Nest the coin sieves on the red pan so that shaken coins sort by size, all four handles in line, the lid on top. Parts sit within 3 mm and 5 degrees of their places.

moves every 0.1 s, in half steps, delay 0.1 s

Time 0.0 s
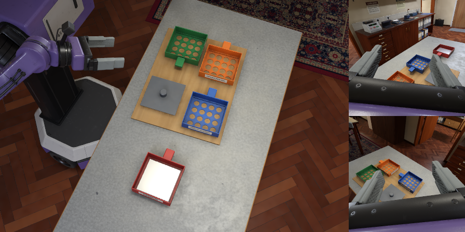C563 R468717409592529527535470411094e352736355 L521738500538507408410527466094e442764604

hold
B505500500
B518500500
B532500500
B538500500
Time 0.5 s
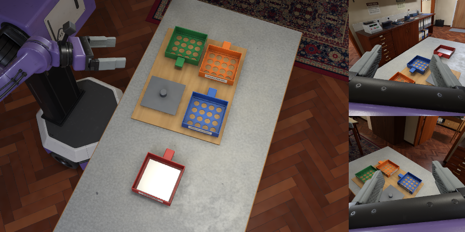C563 R472717407592528527535469412094e358736352 L526738498538506408410528465094e448764601

B532500500
B517500500
hold
hold
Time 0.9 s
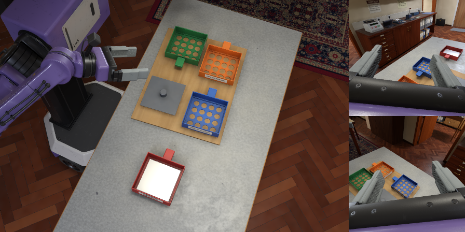C563 R484718402592529527536471411094e366736349 L537739492537508408410527466094e456764597

hold
hold
hold
hold
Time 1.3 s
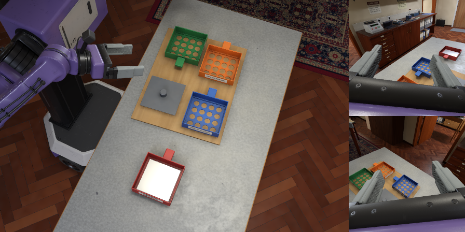C563 R482717403592529527535470411094e365736349 L535739493538507408410527466094e456764597

hold
hold
hold
hold
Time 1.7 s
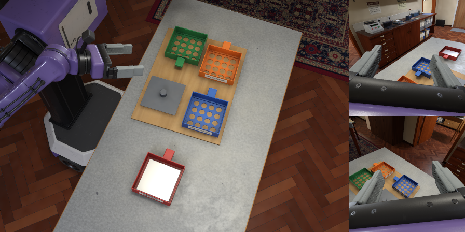C563 R481717403592529527535470411094e365736349 L535738494538507408410528466094e456764597

R510516498501504501496
R521534498504510504489
R539562495507516507500
R555584490510522509492
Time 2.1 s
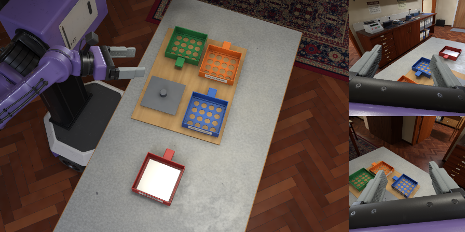C563 R484722403592530524532472409083e367735348 L534738494538507408410528466094e456764597

R565604488511528512500
R570616488512530514492
R570620488512532514500
R570622488513532512492
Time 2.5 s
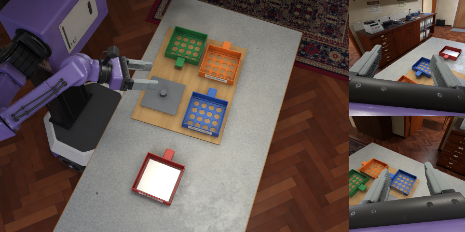C563 R494737401593535513521479404067e373732347 L535738493538507408410528466094e456764597

R570624488513532512500
R570624488512532514492
R570626488512530514500e615504504
R570624488511530512492
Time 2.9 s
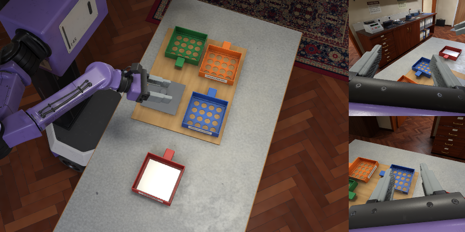C563 R507760399590543498503488401051e393728346 L535738493538507408410528466094e456764597

R567626488512530511500
R566626490512532511492
R566626490511532512500
R565624491511530512495
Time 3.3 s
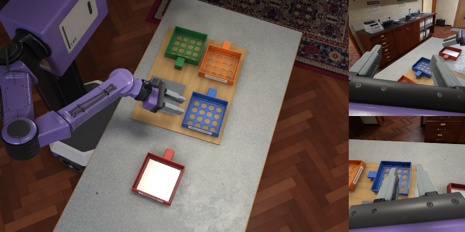C563 R517778397587548487489494401035e407731348 L535738493538507408410528466094e456764597

R560618490511528512500
R552608490510524509497
R542586492509520508500
R529564494506514505500
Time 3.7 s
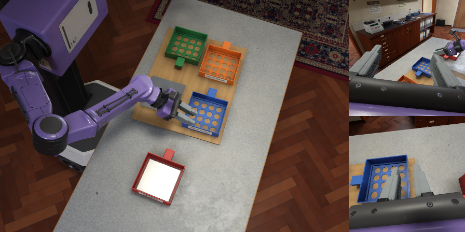C563 R528799396580555477473499404027e426739355 L535738494538507408410527466094e456764597

R517536496504510504500
hold
hold
R500500500500500500500
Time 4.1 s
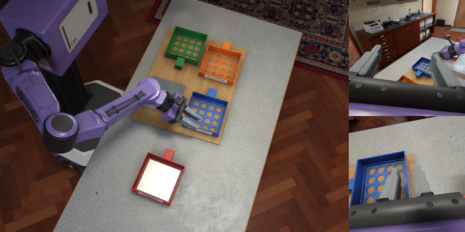C563 R530803395578557475469500405027e429741357 L535738494538507408410527466094e456764597

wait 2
R508514500
R517526499
R524540497
R527544494
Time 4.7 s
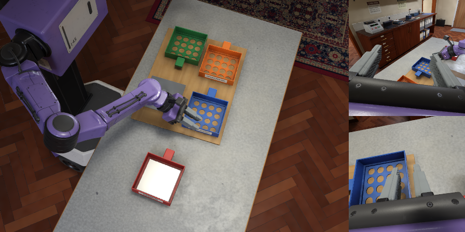C563 R532806395578557475469500405027e431743358 L535738494538507408410528466094e456764597

R524542495
R518536495
R511522497
R504512498
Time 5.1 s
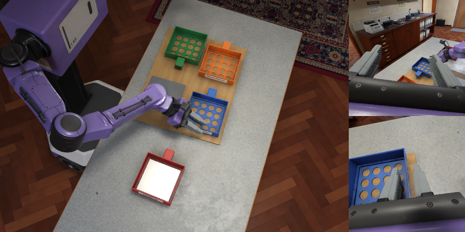C563 R536812395578557475469500405027e433747360 L535738493538507408410527466094e456764597

hold
hold
hold
R500498500500498500473
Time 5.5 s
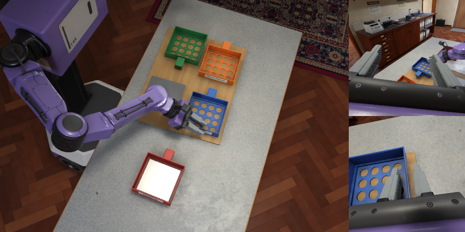C563 R536813394578557475469500405027e433747360 L535738493538507408410527466094e456764597

hold
hold
hold
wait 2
R499484499
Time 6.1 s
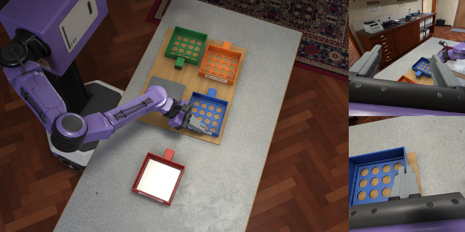C563 R536813394578557475470500405002e433747360 L535738493538507408410528466094e456764597

R495466493
R483446477500502500500
R467440456
R448448429500504500500
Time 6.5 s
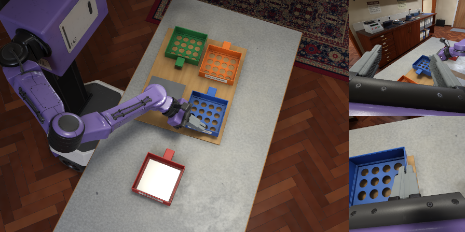C563 R534806391578557475470500405002e430743357 L535738494538507408410527466094e456764597

R435464408
R427478396500504500500
R424486390501504499500
R421490391500504500500
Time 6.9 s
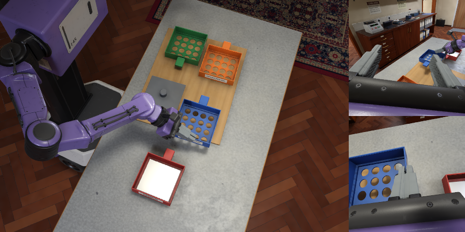C563 R525802378578557474468500405002e418740351 L535738493537507408410528466094e456764597

R421492391500504500500
R422492392500504500500
R422496392500506500500
R422498392
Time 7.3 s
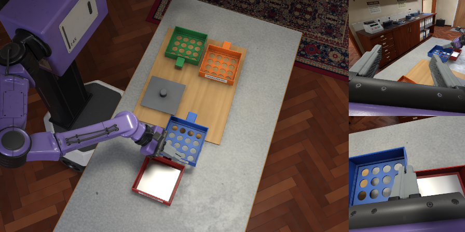C563 R512800360577557472466500406002e399740345 L535738493537507408410528466094e456764597

R422502392500504500500
R429502400501504499500
R436504410
R450504430
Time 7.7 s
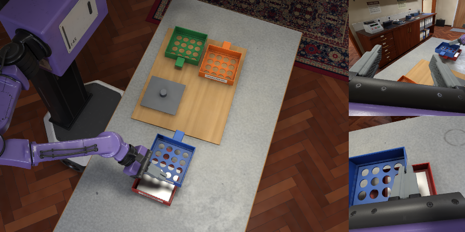C563 R500800342577557470464500407002e381742345 L535738493537507408410528466094e456764597

R463502448500502500500
R479500470
R489500485500502500500
hold
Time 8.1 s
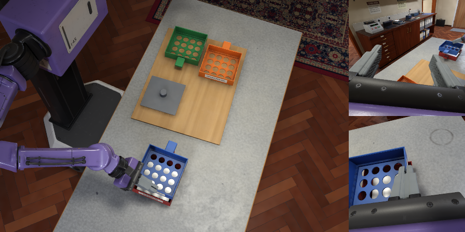C563 R494801334576557470463500407002e372744346 L535738493538507408410528466094e456764597

hold
hold
R496506496503500500500
R492514490504498498500
R491520489
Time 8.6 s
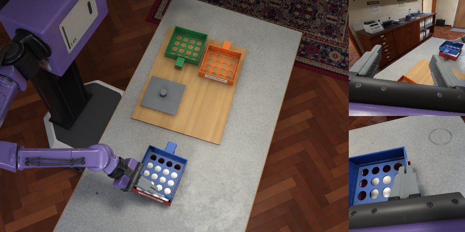C563 R493802333576557470463500407002e372744347 L535738493538507408410527466094e456764597

R494520492503498500500
R496518496
R499516499
R499514501
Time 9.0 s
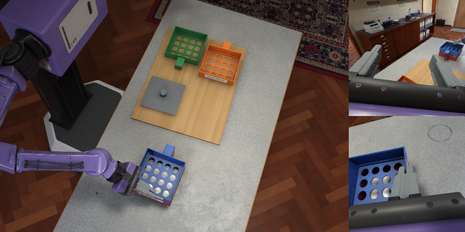C563 R492805332577557471464501407002e372744347 L535738493538507408410528466094e456764597

R500512500
R500510500
R500506500
hold
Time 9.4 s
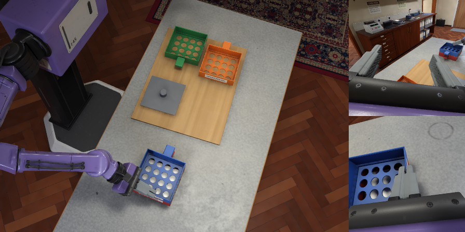C563 R493807332577557471464502407002e372744346 L535738494538507408410527466094e456764597

hold
R500500500500500500525
hold
hold
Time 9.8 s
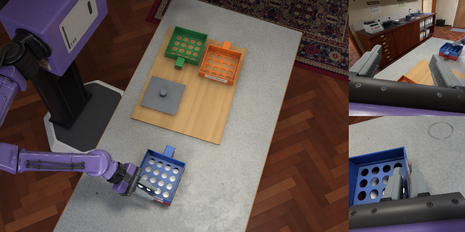C563 R493807332577557471464501407027e372744346 L535738493538507408410528466094e456764597

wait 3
R494482503
R489460509
R484436526500494500500
R486424552500488500500
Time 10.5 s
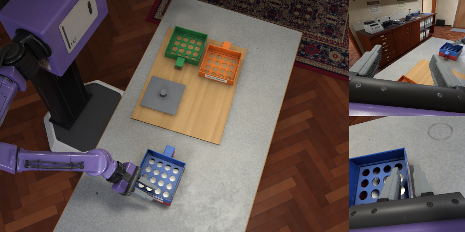C563 R492803333577557471464501407027e369744347 L535738493538507408410527466094e456764597

R496440588500476500500
R509466621500464500500
R517490642500458500500
R522500652500454500500
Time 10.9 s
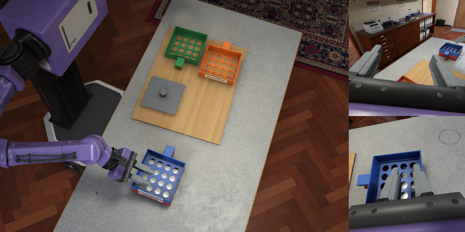C563 R491794347580557482477501403027e366745348 L535738494538507408410528466094e456764597

R522502655500454500500
R520502653500454500500
R519504655501454499500e553490486
R519506655501454499500e562492486
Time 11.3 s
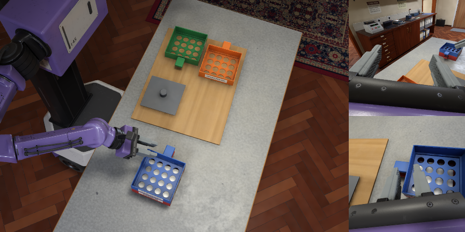C563 R494794369582557500499501400027e370743347 L535738493538507408410528466094e456764597

R519506655501454499500
R517506653500454500500
R517506653500454500500
R515508654500454500500
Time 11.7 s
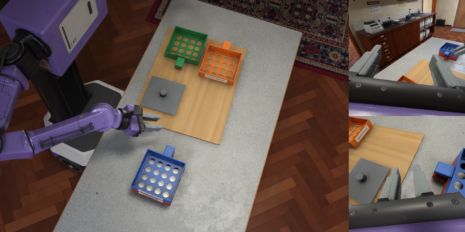C563 R497796398579557523528501404027e386741345 L535738493538507408410528466094e456764597

R515508654500454500500
R513508652500454500500
R514508651501454499500
R514510651501454499500
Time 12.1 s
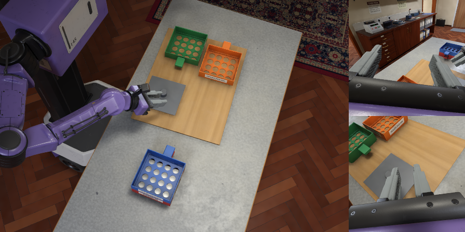C563 R499797420571557540549500413027e399739346 L535738493538507408410528466094e456764597

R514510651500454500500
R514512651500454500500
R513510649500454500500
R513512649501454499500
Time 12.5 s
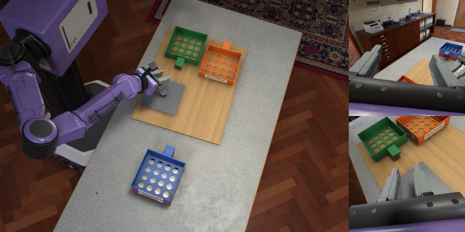C563 R501798445558557558570501429027e420736352 L535738493538507408410528466094e456764597

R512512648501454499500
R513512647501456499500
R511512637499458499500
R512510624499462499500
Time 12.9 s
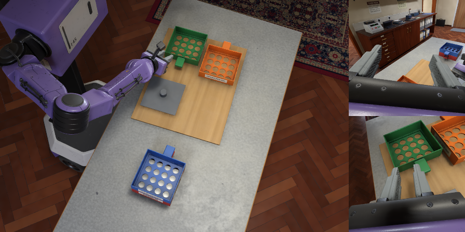C563 R503801472539556573588501452027e445724376 L535738493538507408410528466094e456764597

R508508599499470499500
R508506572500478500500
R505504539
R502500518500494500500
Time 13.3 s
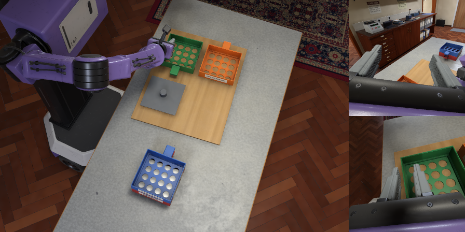C563 R504803488527557577594500466027e451717393 L535738494538507408410527466094e456764597

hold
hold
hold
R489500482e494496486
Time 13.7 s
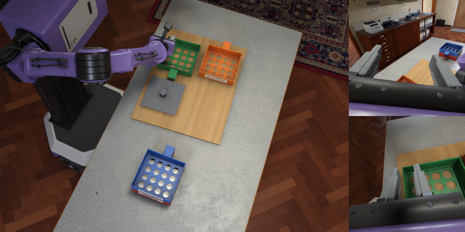C563 R504803490525557578595500469027e452716397 L535738494538507408410528466094e456764597

R478502464501498499500e486494468
R465508444e479498451
R460516440501496499500e477506444
R470532459500498500500
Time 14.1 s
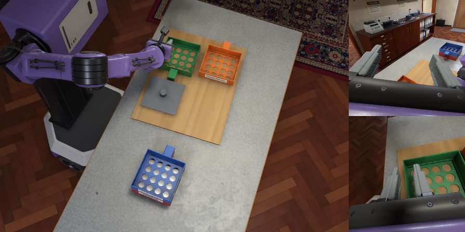C563 R500804483525556579595500470027e449715390 L535738494538507408410527466094e456764597

R484548485
R497552506
R504546514
R502530510
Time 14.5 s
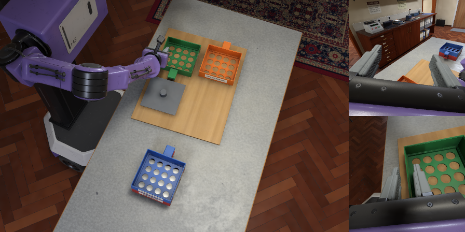C563 R498810481524557579596500470027e450721387 L535738494538507408410527466094e456764597

R500516506
hold
hold
hold
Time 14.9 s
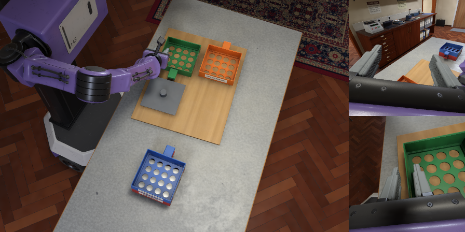C563 R498813482524557579596500470027e452725387 L535738493538507408410528466094e456764597

R501500499500500500473
hold
hold
hold
hold
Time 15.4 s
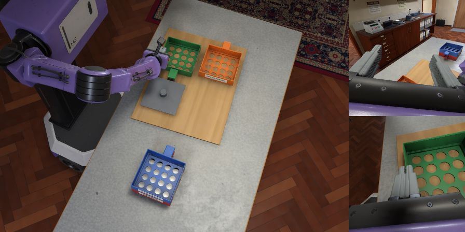C563 R498813482525557579596500470002e452725387 L535738493538507408410528466094e456764597

hold
R500480500
R500456500
R501424493500504500500
R503408484500512500500
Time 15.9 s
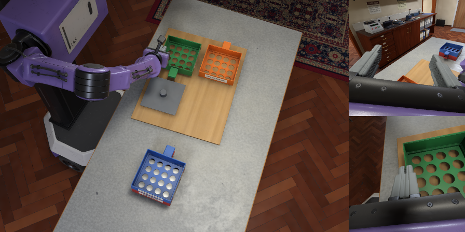C563 R498809482524557579595500470002e451722387 L535738493538507408410527466094e456764597

R510420466500526500500
R510448450500536500500
R514476434500544500500
R516490423500548500500
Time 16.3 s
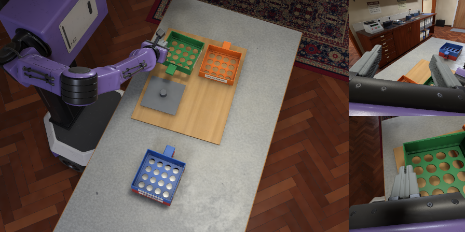C563 R500797476538557573589500454002e442723373 L535738494538507408410527466094e456764597

R520492418500550500500
R522492420501552499500
R520492424501552499500
R518492424500550497500
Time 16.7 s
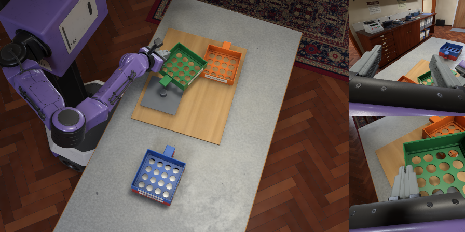C563 R503796464555557561574500433002e434740361 L535738493538507408410528466094e456764597

R516492423499550499500
R515494424500550500500
R513494426500550500500
R515494427500550500500
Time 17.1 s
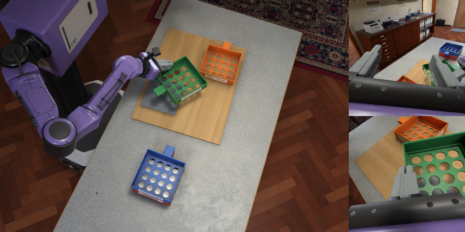C563 R506795449571557541549500413002e426747355 L535738493537507408410528466094e456764597

R513494426500550500500
R513494426500550500500
R512494424499550499500
R510494423499550499500
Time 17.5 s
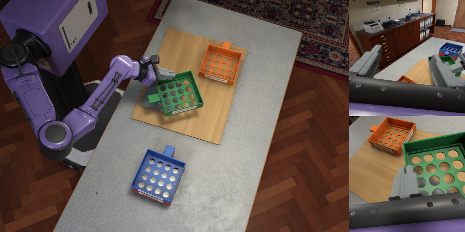C563 R508794438579557522526501403002e424748354 L535738493538507408410527466094e456764597

R509496425499550499500
R509496425500550500500
R509496425500550500500
R509496425499550501500
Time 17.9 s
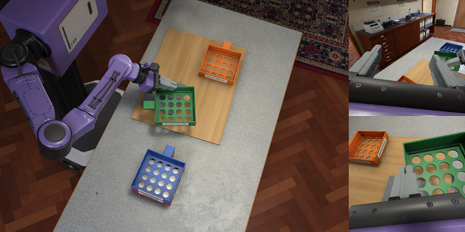C563 R510793424582557496494501400002e424746354 L535738493538507408410527466094e456764597

R508496423497550500500
R506496425497550500500
R506496425499550499500
R506496425500550500500
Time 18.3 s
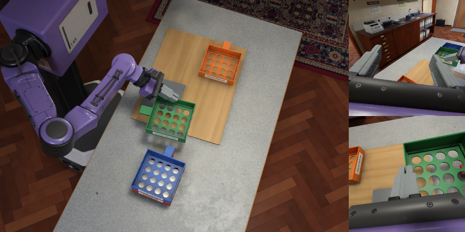C563 R511793411578557472466500406002e427744356 L535738493538507408410527466094e456764597

R506498425500550500500
R505498426499550501500
R505496426497550500500
R502496426497550500500
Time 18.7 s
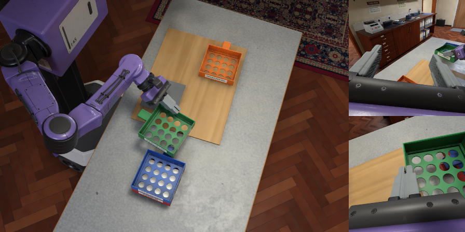C563 R512792398566557452441501419002e430741358 L535738493538507408410527466094e456764597

R502496426500550500500
R501496425500550500500
R501498428500548500500
R501498428499550501500
